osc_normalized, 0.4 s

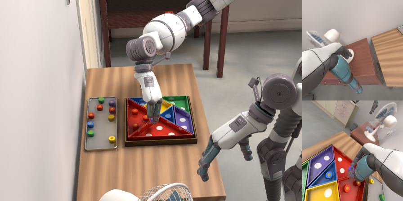R 604 -141 74, 3 3 -100, 23 97 4, 8, tips 21 38 153, 24 77 155, 9 55 83. L 591 317 247, 0 0 -100, -100 0 0, 119, tips 21 13 152, 30 -130 154, 6 -130 154. Base. Camera 1117 1041 1132, -31 -73 -61, -91 40 -1

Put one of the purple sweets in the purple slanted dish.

[-0.504, 0.190, -0.021, 0.002, -0.005, 0.319, 1.00, 0.000, 0.000, 0.000, 0.000, 0.000, 0.000, 0.000, 0.000, 0.000, 0.000, 0.000, 0.000, 0.000, 0.000, 0.000, -1.00, 0.000, 0.000, 0.000, 0.000, 0.000, 0.000, 0.000, 0.000, 0.000, 0.000, 0.000, 0.000]
